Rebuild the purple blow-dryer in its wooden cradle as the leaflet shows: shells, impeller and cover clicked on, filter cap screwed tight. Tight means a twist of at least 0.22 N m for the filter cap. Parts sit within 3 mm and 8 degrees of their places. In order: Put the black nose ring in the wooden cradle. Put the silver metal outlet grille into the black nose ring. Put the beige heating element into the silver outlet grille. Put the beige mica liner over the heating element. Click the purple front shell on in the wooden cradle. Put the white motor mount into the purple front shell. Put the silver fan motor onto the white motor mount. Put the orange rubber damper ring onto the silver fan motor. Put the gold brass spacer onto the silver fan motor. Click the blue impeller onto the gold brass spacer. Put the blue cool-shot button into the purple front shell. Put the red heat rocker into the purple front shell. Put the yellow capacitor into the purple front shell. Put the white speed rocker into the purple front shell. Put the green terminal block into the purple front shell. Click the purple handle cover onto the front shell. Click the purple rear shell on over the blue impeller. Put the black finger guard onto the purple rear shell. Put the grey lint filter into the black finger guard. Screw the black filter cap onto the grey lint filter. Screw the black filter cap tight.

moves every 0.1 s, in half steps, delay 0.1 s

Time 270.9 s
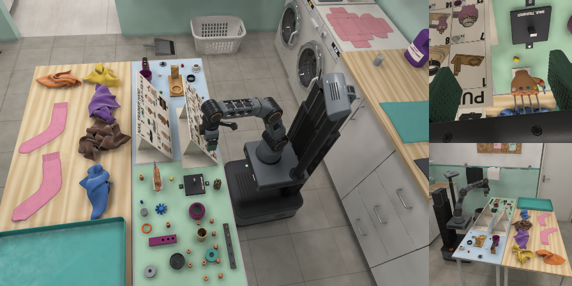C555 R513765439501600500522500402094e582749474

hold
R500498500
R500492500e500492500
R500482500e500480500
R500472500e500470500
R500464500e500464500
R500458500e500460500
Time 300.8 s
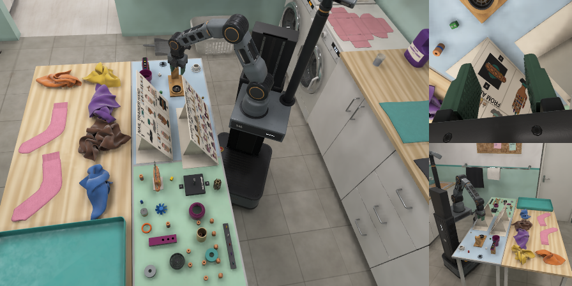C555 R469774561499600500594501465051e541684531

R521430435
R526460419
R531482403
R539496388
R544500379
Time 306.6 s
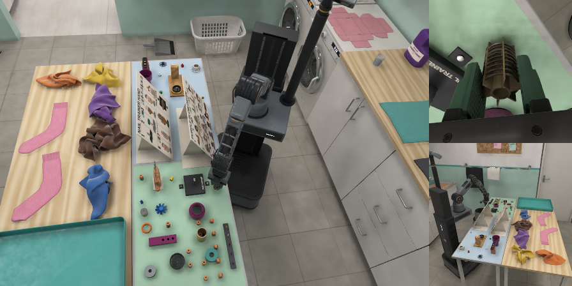C555 R528823415500600500593500463036e550704462

R489416522
R483402540
R475392556
R469388563
R468386566
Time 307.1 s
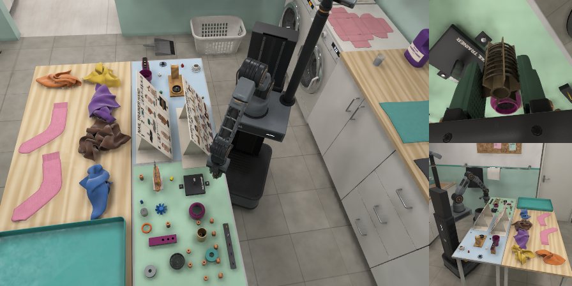C555 R524799424500600499593500463036e554687480

R469388567
R470392565
R470400565
R469418570
R464436579503498501500
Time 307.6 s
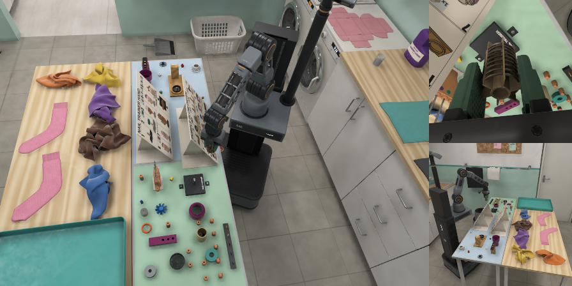C555 R516770442500600499593499463035e562677501

R457446596
R452446608
R451446615
R451448615
R454458611
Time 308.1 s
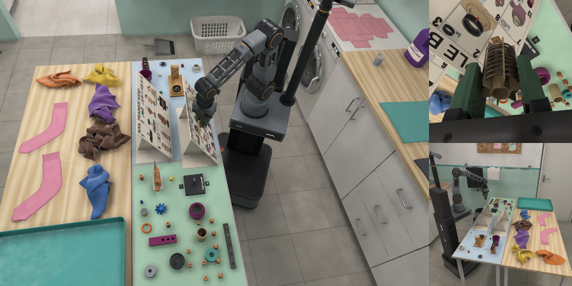C555 R504756468500600499593499464035e570674514

R455468609
R452482612
R449494620503498501500
R450500627
R451500628
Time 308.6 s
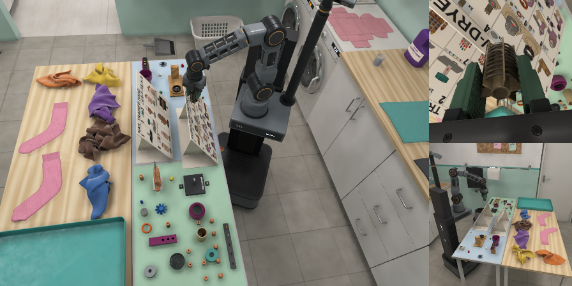C555 R493750495500600499593499464035e571674516

R452500630
R452500630
R453502632
R456502628504498500500
R460502615
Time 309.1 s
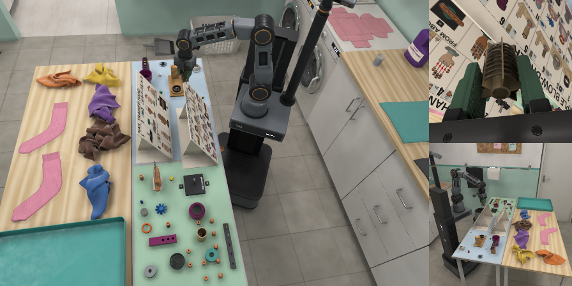C555 R480750529500600499593499464035e561676519

R467508598
R472530582
R477556568
R479586560
R480610557
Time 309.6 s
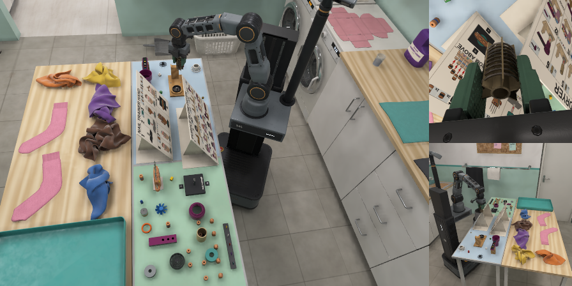C555 R471758555500600500594500465035e545681528

R480622557
R481624559
R481624559
R482624557
R484618548
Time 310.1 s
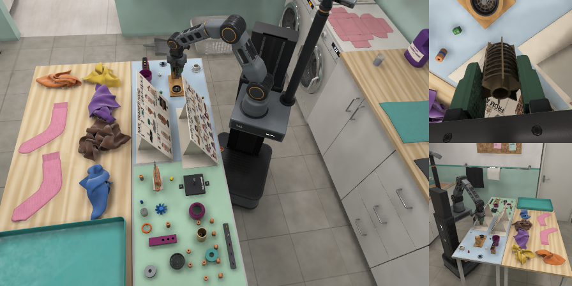C555 R467790570501600500594499465035e528694540

R487610540
R492586524501498502500
R497558508
R500530500
hold
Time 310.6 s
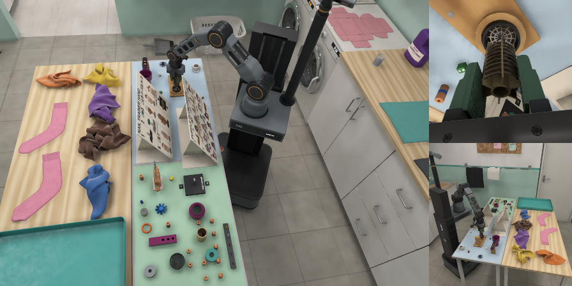C555 R465812577500600500594500466035e520705547

hold
hold
R499502498
R498504496
R499508494
R500510496
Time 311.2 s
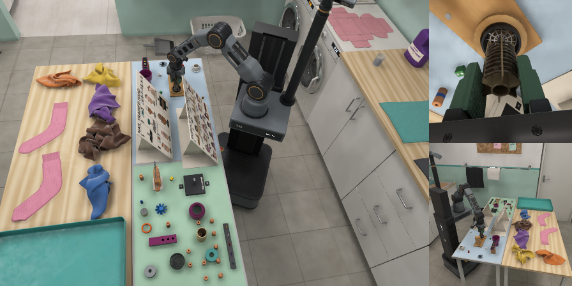C555 R464813576500600500594500466035e520705547

R499510498
R500510500
R500512500
R500512500
R500510500
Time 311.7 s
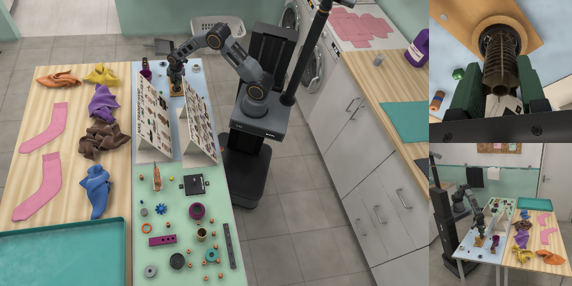C555 R464816576500600500594500466035e518707547

R500510500
R500510500
R500506500
R500504500
hold
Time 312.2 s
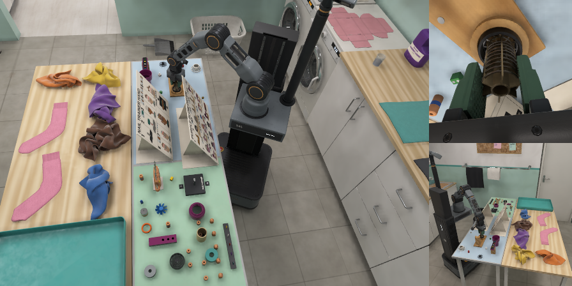C555 R464818576500600500594500466035e518708547

R500500500
hold
hold
hold
hold
hold
R500500500500500500510
R500500500500500500508
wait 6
R500474500
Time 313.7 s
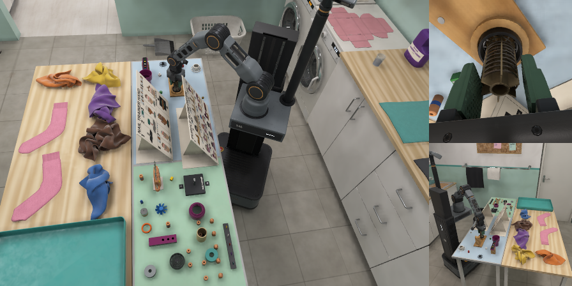C555 R464818576500600500594500466043e518708547

R499446498
R496426488
R490418476
R479414455
R471412434499500498516
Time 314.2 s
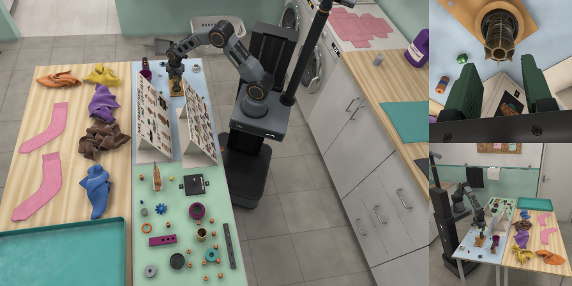C555 R463801572500600500594500466043e524698541

R464410422
R462406421500502500500
R463404418
R463406418
R464410422
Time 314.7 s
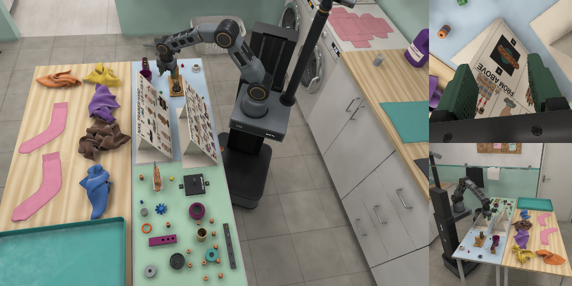C555 R453776552500600501594500465059e528691530

R466418430
R475438447
R484460465
R492482484
R497494495
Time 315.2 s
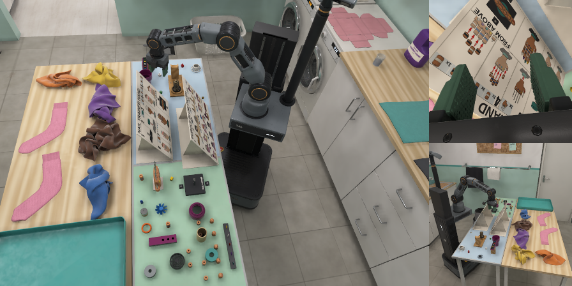C555 R447760537500600501594500465059e528690524

hold
hold
B504500500
B517500500
B533500500
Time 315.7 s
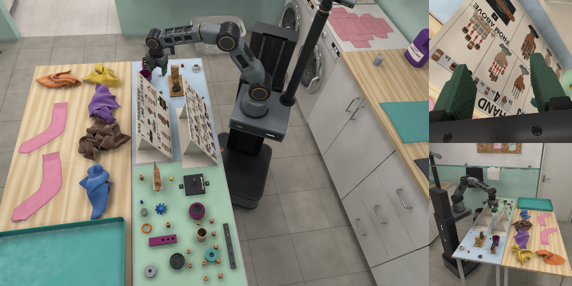C555 R446759535500600500594500465059e527690522

R498500492500500500500 B543500500
B545500500
R501500502 B537500500
B523500500
hold
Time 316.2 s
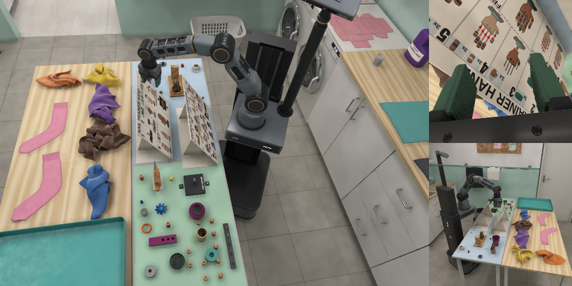C555 R440760515500600500594500465059e522690503

hold
hold
R499500498
hold
hold
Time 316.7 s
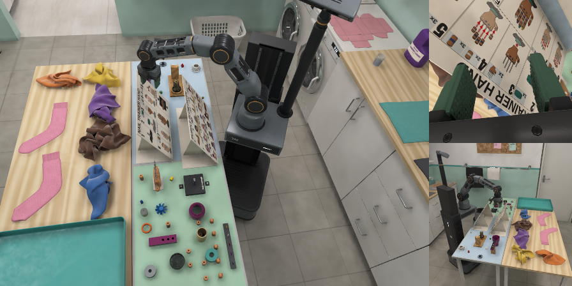C555 R440759516500600500594500465059e522690503

hold
hold
R512502476
R525504447
R537506414
R546508393
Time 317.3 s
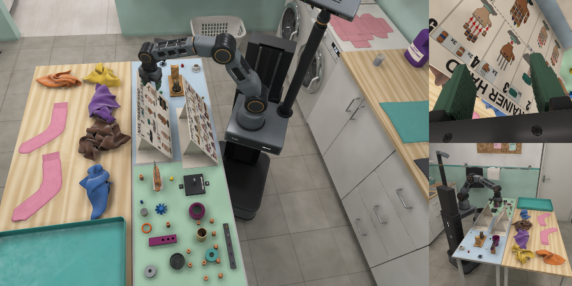C555 R444760508500600500594500465059e526687499

R553510381
R555510375
R556512372
R556512372
R557510374497502499500
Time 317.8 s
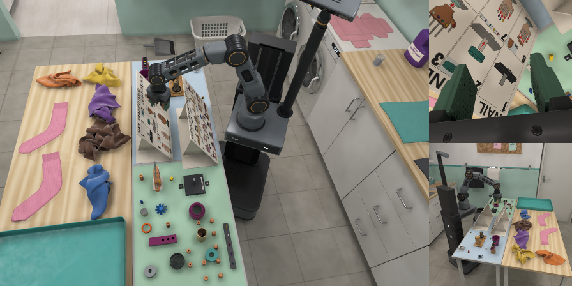C555 R458763476500600501594501465059e537682489

R557510374
R555510375
R556514372
R554526373
R552540379
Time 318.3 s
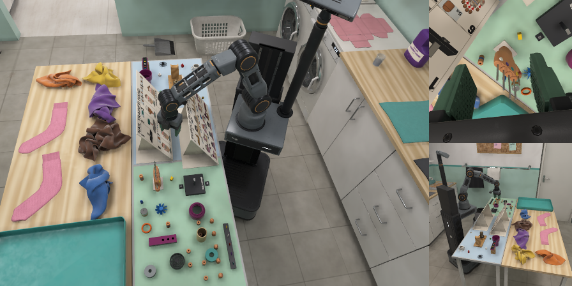C555 R473766443500600500593500464059e541681479

R550552382
R551560384
R549562385
R550562387499502498500
R549562385
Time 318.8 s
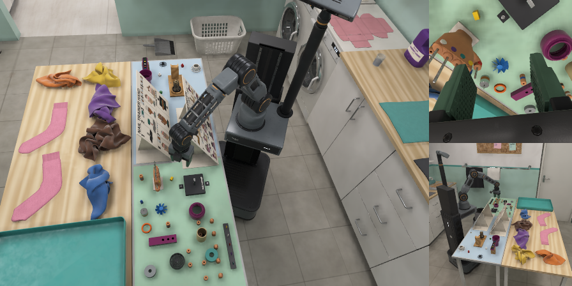C555 R487781412500600501593500464059e538689462

R550564387
R549564385498500501500
R549564385
R550562387
R550562387
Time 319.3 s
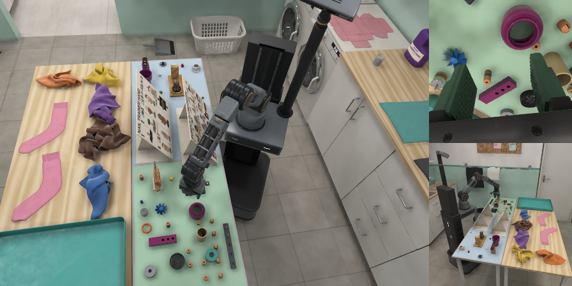C555 R501798383500600501593500463059e538705442

R545560391
R542556402
R533544425497502499500
R522528451
R510514475
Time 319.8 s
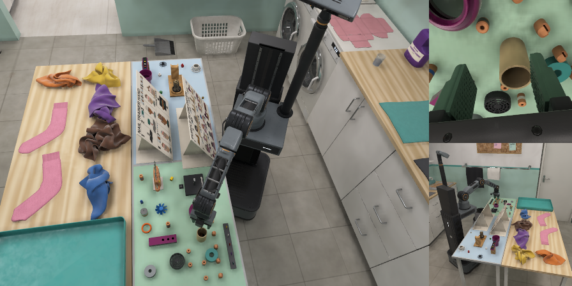C555 R512811358500600501593500462059e541725428

hold
hold
hold
R492506484
R487512471
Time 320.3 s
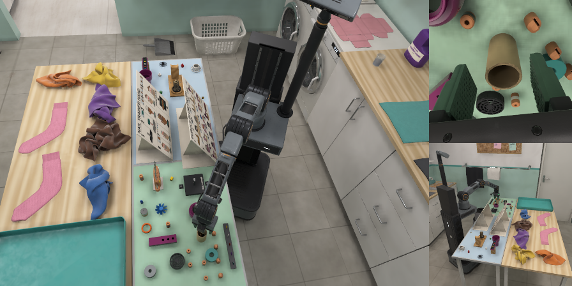C555 R512812355500600500593500462059e541728427

R490526476
R495536487
R498540496
R499538498
R500522500
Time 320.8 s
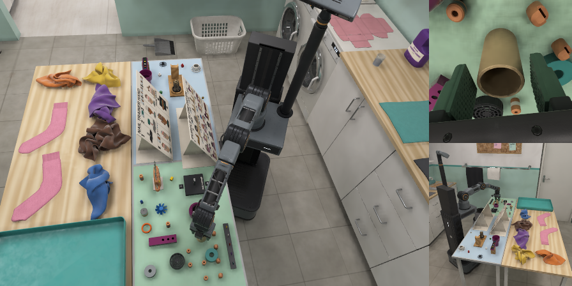C555 R510821352500600500593500462059e540739424

R500508500
hold
R500500500500500500477
hold
hold
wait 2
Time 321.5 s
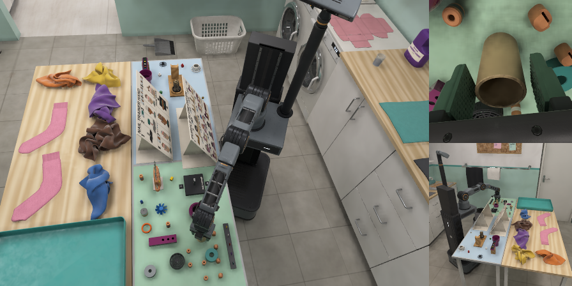C555 R511822352500600500593500462052e540740424

hold
hold
hold
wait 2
R500472500
R498446501
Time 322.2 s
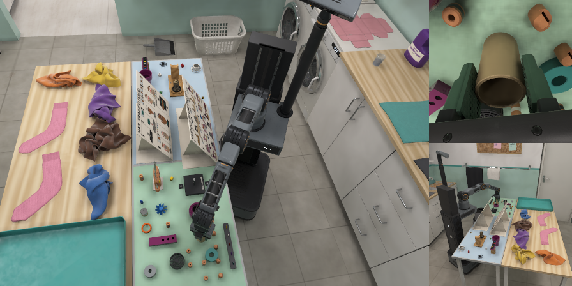C555 R511822352500600500593500462044e540740424

R496430509
R493430522
R482438543
R469450567
R459454591
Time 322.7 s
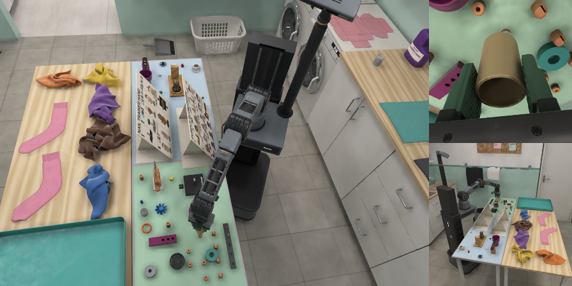C555 R507804360500600500593500462044e539720431

R455452606
R453448614501498502500
R451450615
R451450615
R450450618
